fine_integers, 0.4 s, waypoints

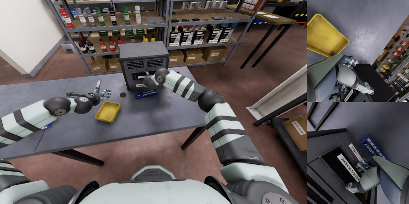R 694 21 127, 97 23 -3, -2 -1 -100, 46, tips 13 7 105, 18 66 105, 3 66 105, -11 66 102. L 575 272 158, 98 -11 14, -14 3 99, 75, tips 12 5 105, 17 -81 107, 3 -84 105, -10 -84 103. Base. Camera 132 -1 570, 61 -2 -79, -4 -100 0
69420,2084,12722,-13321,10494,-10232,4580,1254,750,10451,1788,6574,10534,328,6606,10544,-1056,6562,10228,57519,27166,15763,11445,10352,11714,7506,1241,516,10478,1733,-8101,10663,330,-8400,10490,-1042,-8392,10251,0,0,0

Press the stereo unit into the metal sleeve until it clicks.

69134,2059,12841,-13315,10489,-10218,2915,1462,4139,9662,1720,4719,10134,326,5519,10250,-1052,6057,10128,57378,27158,15862,11446,10357,11714,7523,1233,521,10518,1767,-8395,10496,327,-8341,10475,-1047,-8371,10254,-3,3,1
